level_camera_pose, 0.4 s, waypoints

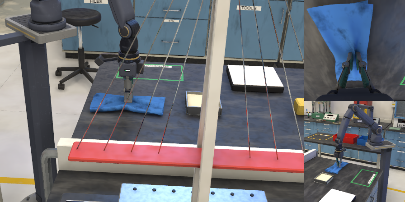R -54 623 1219, 0 100 0, 8 0 100, 8. Camera 1467, 2 46 89, 100 -3 0
R486656555500600500508500600008

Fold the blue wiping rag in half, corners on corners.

R491656572500600500507500600004
